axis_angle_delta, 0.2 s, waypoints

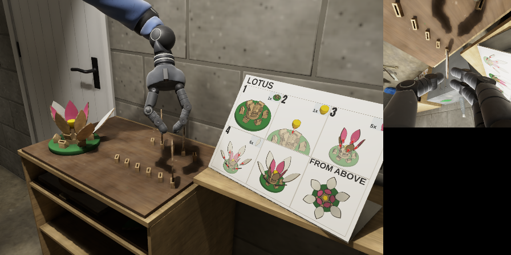R 9 -1133 183, -54 2 -84, -12 -99 5, 14, tips 0 -19 176, 15 17 178, -15 18 178. Base. Camera -790 -1011 511, 90 -21 -38, -22 -98 1

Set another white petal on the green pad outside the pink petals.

position: -0.8 -0.3 -1.2; rotation: -0.99 0.04 0.11 1.0; gripper: 1.4; thumb: 0.0 0.0 0.0; index: 0.0 0.0 0.0; middle: 0.0 0.0 0.0
base: 0.0 0.0 -0.1
